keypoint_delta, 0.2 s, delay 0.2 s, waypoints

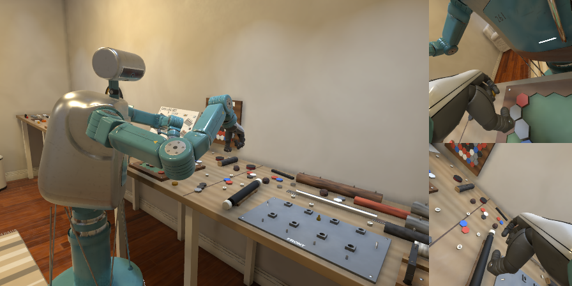R 92 257 977, 3 100 3, 69 -4 72, 23, tips 17 21 106, 16 73 107, 6 44 74. L -209 385 1158, 0 100 -4, 4 4 100, 23, tips 17 -20 107, 16 -73 108, 6 -43 74. Base. Camera 446, 1 22 97, 100 -5 0

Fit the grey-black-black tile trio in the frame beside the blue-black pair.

R499500500504500504498501497t501499501i500500500m500500500 L548499492487501502518501497t501500500i500501500m500500500 B500500500
